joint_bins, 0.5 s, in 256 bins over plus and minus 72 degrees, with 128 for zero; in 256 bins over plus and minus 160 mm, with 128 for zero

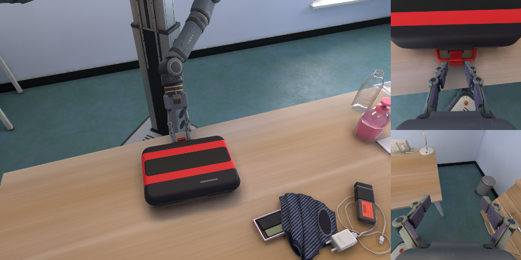R joints 5 25 101 54 -51 146, 613 -232 319, 75 43 -50, 51 -86 4, 106. L joints -33 15 97 -22 -42 65, 321 375 34, 45 37 -81, 64 -77 0, 38. Torso joints 871. Camera 842 727 692, -61 -34 -71, -47 88 -2

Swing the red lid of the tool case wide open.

128 128 128 128 128 128 255 128 130 131 131 125 127 200 128
